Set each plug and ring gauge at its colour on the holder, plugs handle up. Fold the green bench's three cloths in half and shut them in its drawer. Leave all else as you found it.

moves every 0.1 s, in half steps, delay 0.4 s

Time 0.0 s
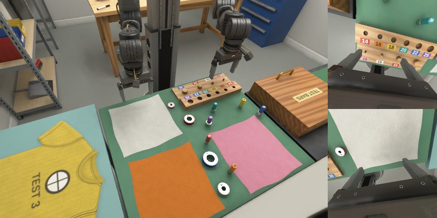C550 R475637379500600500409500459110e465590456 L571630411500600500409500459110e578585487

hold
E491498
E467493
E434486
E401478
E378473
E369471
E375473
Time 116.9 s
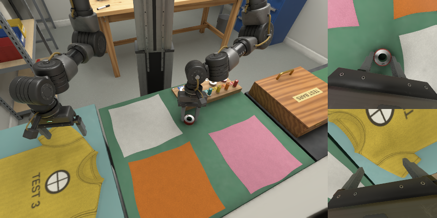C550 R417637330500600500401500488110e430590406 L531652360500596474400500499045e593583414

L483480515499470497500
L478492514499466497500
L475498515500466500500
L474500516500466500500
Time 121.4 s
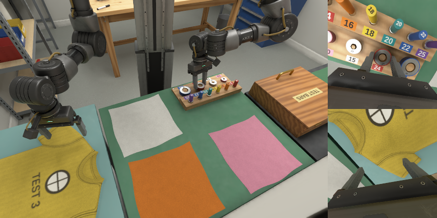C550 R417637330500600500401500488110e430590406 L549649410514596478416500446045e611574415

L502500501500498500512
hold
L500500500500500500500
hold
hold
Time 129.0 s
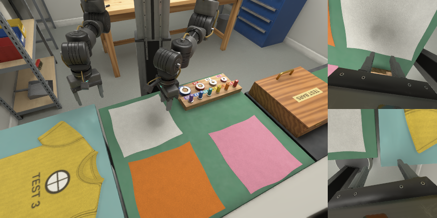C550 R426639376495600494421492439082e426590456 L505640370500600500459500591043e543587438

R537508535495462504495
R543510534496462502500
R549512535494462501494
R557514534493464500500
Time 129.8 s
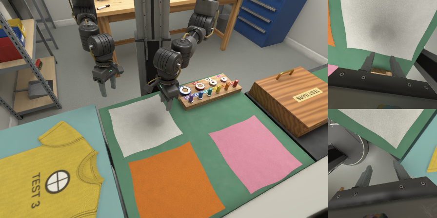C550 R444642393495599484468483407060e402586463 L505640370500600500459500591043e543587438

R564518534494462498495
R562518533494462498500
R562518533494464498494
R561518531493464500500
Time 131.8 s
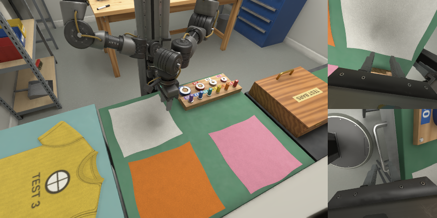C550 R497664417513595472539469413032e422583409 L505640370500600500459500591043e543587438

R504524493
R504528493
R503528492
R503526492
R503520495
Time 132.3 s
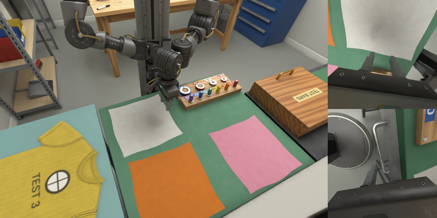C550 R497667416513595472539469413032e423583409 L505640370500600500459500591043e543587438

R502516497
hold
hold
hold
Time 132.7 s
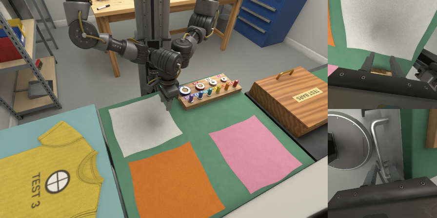C550 R498673415513595472539469414032e426583410 L505640370500600500459500591043e543587438

R498500499500500500493
hold
hold
R500500500500500500493
hold
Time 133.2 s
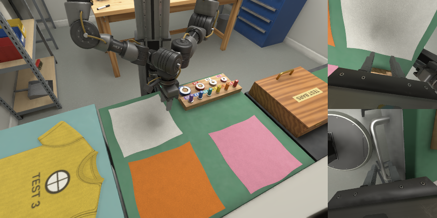C550 R498674415513595472539469413032e426583410 L505640370500600500459500591043e543587438

R500500500500500500493
hold
R499500502500500500496
hold
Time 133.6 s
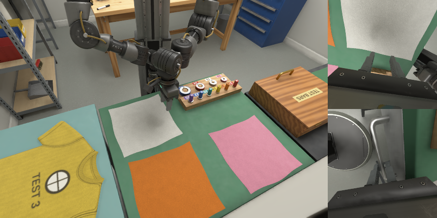C550 R498674415513595472539469413018e426583410 L505640370500600500459500591043e543587438

R499500502500500500496
hold
hold
hold
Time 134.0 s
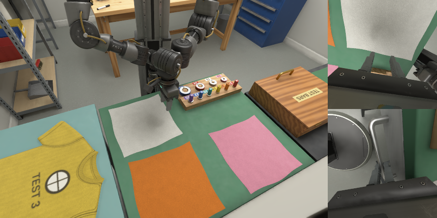C550 R498674415513595472539469414012e426583410 L505640370500600500459500591043e543587438

hold
R499502504
R497502508
R496502509
R496502509
R497502508
R497502508
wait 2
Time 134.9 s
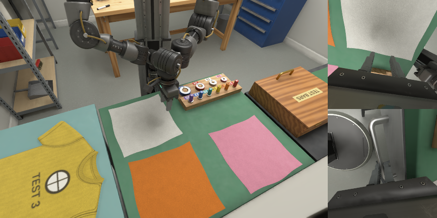C550 R497674416513595472539469414012e426583410 L505640370500600500459500591043e543587438

hold
R495502511502500501500
R491502520503500502500
R488502528505500503500
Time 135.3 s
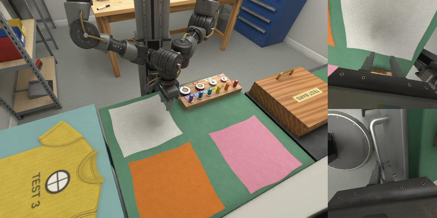C550 R497674416513595472539469414012e426583410 L505640370500600500459500591043e543587438

R486502534506500502500
R481502543508500503500
R480502547508500503500
R479502549508500503500
R477502552509500504500
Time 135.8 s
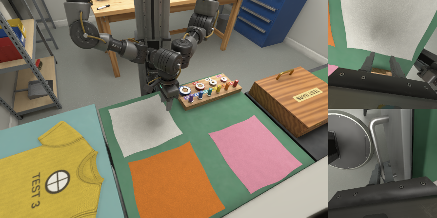C550 R496674419512595473540470413012e425584411 L505640370500600500459500591043e543587438

R477502555509500504500
R477502552509500504500
R476502554509500504500
R476502554511500505500
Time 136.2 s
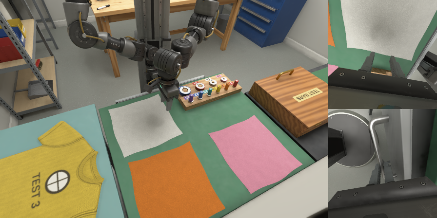C550 R492674428510597477540474412012e422585414 L505640370500600500459500591043e543587438

R476502554511500505500
R476502554511500505500
R478502550511500505500
R479502549511500505500
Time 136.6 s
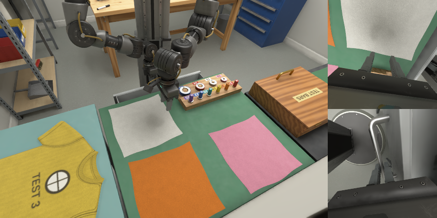C550 R487674438508598482541481411012e419586419 L505640370500600500459500591043e543587438

R481502543509500504500
R483502537508500503500
R488502528506500502500
R490502522506500502500
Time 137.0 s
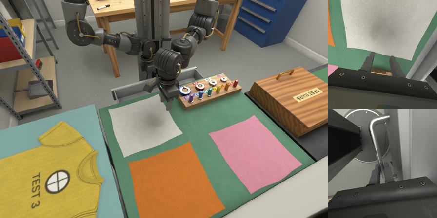C550 R483674448505599489541488410012e416588425 L505640370500600500459500591043e543587438

hold
R496500507502500501500
hold
R499500502
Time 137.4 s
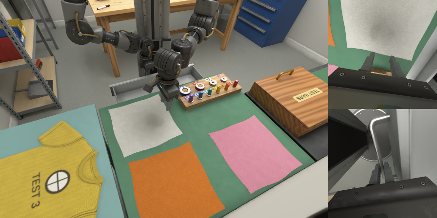C550 R480674455503600494542494409012e413588429 L505640370500600500459500591043e543587438

hold
R499500502500500500526
hold
hold
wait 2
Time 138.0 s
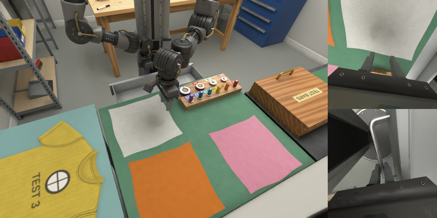C550 R479674457502600496542495409012e413588430 L505640370500600500459500591043e543587438

R501500498
hold
hold
hold
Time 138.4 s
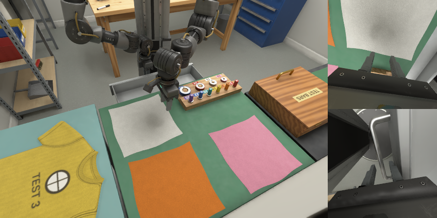C550 R479674457502600496542495409038e413588430 L505640370500600500459500591043e543587438

R500486500
R498468499
R498450496
R496440492
R491434477
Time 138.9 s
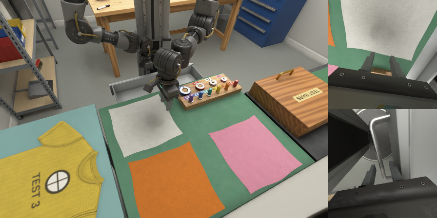C550 R479674457502600496542495409038e413588430 L505640370500600500459500591043e543587438

R485436458502500501500
R479448435
R472466423502500501500
R469474414
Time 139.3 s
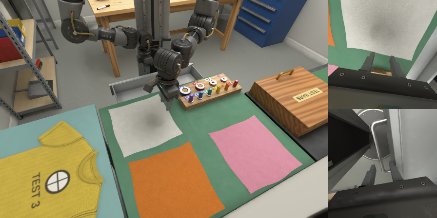C550 R478664456503600496542495409038e408588431 L505640370500600500459500591043e543587438

R470476412501500503500
R471476411
R470478412501500503500
R468478411
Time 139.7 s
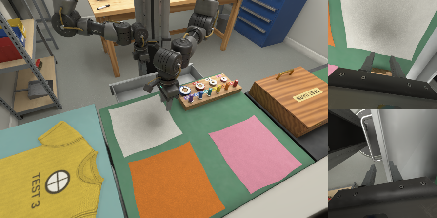C550 R474653444502600497542497409038e398586444 L505640370500600500459500591043e542587438

R470478409
R470478409501500503500
R471482411
R479486409 L498502499
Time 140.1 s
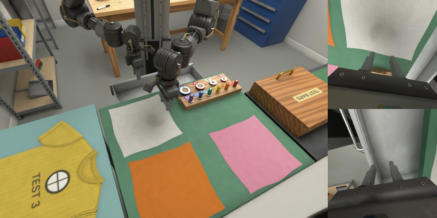C550 R468649426501600499542498409038e402586465 L505640370500600500458500591043e542587438

R484492405 L498504499
R491496402500500500500 L498506499
R493500403 L499508497500500500497
R496500406 L499508497
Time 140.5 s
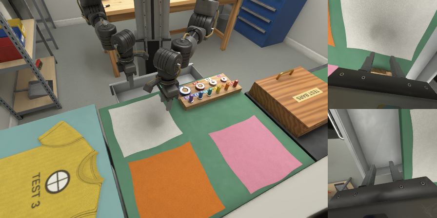C550 R462644408500600500542500409038e420588471 L505640370500600500458500591043e543587438

R496500406 L499506497
R496500406 L498506499
R496500406 L498506499
R496500410 L498508499
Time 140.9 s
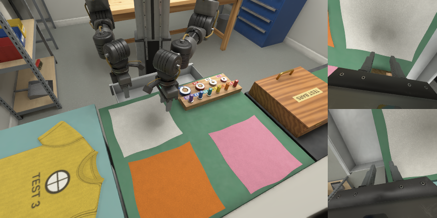C550 R460644387500600500542500409038e432590458 L505641370500600500458500591043e543587438

R495500415 L499506497
R496500427 L498504499
R497500440 L498504499500500500497
R497500454
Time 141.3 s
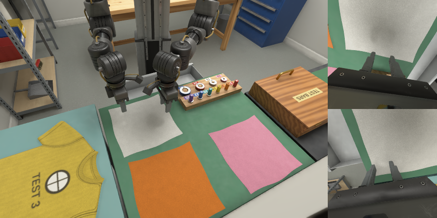C550 R459644368500600500542500409038e435590440 L505642369500600500458500591040e543586437

R497498469 L500502500
R498498484
hold
hold
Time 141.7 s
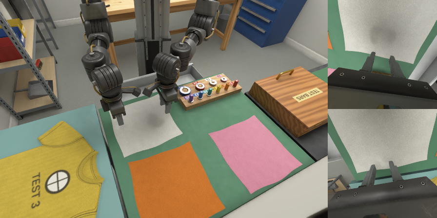C550 R458644352500600500542500409038e436588424 L505644369500600500458500591037e543586437

hold
hold
hold
R500508500 L500508500
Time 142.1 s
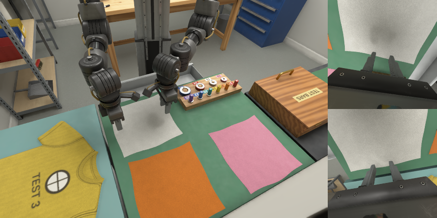C550 R458644347500600500542500409038e436587420 L505644369500600500458500591037e543586436

R500516500 L499516502
R500522500 L499522502
R500526500 L500524500
R500524500 L500524500
R500522500 L502522501
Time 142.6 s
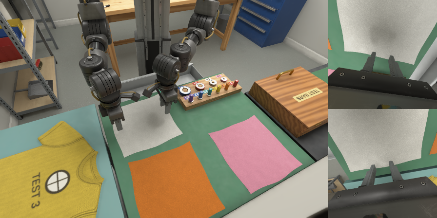C550 R458645348500600500542500409038e435587420 L505645369500600500458500591037e543586436

R500518500 L500520500
R500516500 L500516500
R500512500500502500500 L499510502
R500508500 L499508502
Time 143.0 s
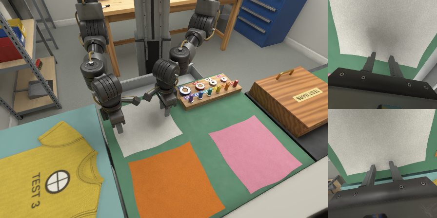C550 R458651347500600500542500409038e433586419 L504651369500600500458500591037e543586436

R500504500
hold
hold
L500504500
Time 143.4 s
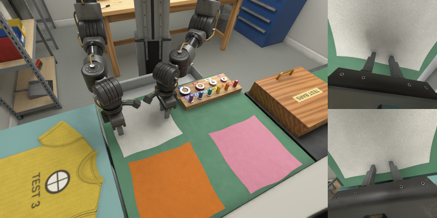C550 R458653347500600500541500409038e432586418 L504653369500600500458500591037e543586435

R500506500500500500495 L500504500502500501495
hold
hold
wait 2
R500506500500500500495 L500504500500500500495
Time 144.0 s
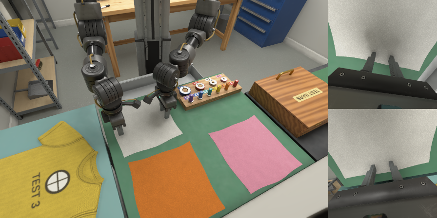C550 R458653347500600500541500409038e432586418 L504653369500600500458500591037e543586435

hold
hold
hold
R500506500500500500495 L500504500500500500496
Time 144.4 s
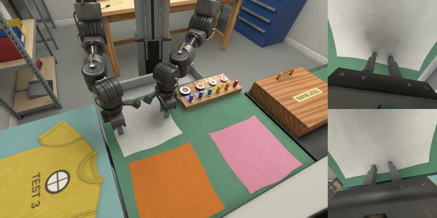C550 R458653347500600500541500409034e432586418 L504653369500600500458500591032e543586435

hold
hold
hold
R500506500501498498494 L500504500502500501494
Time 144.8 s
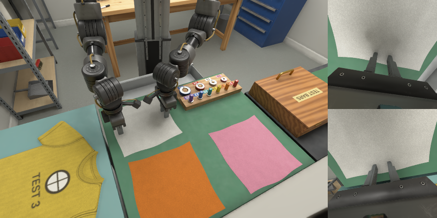C550 R458653347499600500541500409025e432586418 L504653369500600500458500591024e543586435

hold
R500506500500500500500
hold
R500506500500500500495 L500504500500500500496
hold
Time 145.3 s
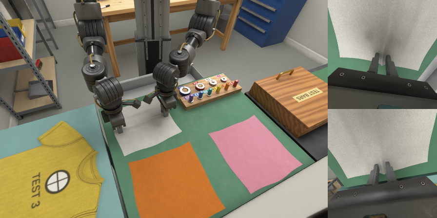C550 R458653347500600500542500409019e432586418 L504653369500600500458500591018e543586435

hold
hold
R500506500500500500494 L500504500500500500494
hold
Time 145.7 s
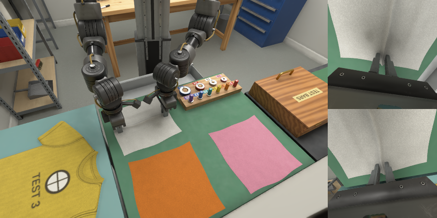C550 R458653347500600500541500409015e432586418 L504653369500600500458500591015e543586435

R500506500500500500497 L500504500502500501497
hold
R500506500501498498497 L500504500500500500497
hold
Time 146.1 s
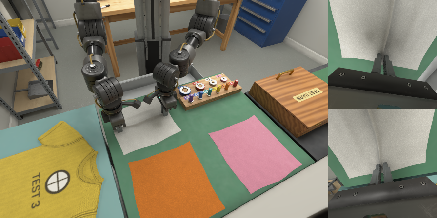C550 R458653347499600500541500409008e432586418 L504653369500600500458500591008e543586435

R500506500500500500500
R500506500500500500504 L500504500500500500504
hold
hold
